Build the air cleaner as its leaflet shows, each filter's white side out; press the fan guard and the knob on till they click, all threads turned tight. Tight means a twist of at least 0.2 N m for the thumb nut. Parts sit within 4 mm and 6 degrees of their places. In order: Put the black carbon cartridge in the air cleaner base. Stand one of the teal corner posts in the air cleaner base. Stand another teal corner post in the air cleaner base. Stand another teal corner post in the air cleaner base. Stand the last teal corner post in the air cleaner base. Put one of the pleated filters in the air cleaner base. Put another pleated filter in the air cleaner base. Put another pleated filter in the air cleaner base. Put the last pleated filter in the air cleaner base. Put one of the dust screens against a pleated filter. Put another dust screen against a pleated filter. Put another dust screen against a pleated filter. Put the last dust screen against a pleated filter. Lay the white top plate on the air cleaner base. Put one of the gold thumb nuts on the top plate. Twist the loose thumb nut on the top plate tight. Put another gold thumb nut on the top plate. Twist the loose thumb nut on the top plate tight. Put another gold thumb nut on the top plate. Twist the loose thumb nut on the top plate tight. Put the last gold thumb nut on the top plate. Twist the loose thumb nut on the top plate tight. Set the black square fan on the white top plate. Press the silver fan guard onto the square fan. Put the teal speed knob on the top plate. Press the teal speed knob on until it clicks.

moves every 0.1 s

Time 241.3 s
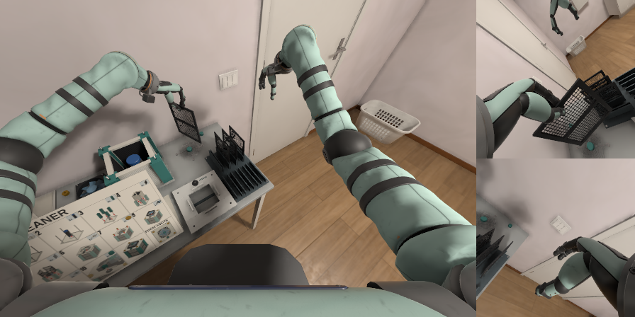C552 R526581394500600500460500592064t513501604i518577606m504578605e562570312 L445588378507599508438510422000t514465604i517456605m504457605e392559296 E500552

L459498500500481500500
L459498500500482501500
L459497500500482501500
L458497500500481500500
L458497500500481500500
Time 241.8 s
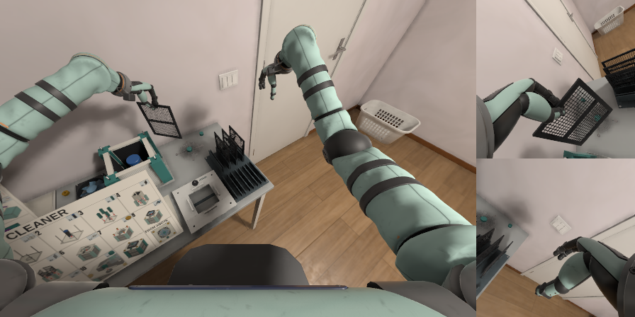C552 R526581394500600500460500592064t513501604i518577606m504578605e562570312 L421587378504599510470510405000t514465604i517456605m504457605e382556287 E500552

L459497500500482501500
L459497500500482501500
L460497500500481501500
L460497499500481501500
L459497499500481500500
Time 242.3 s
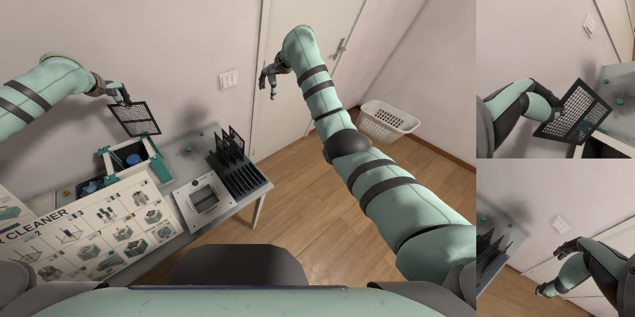C552 R526581394500600500460500592064t513501604i518577606m504578605e562570312 L398586379500600510505510401000t514465604i517456605m504457605e378552281 E500552

L459498500500481500500
L459498500500482501500
L460497500501482501500
L462499500501482501500
L470504500500486501500
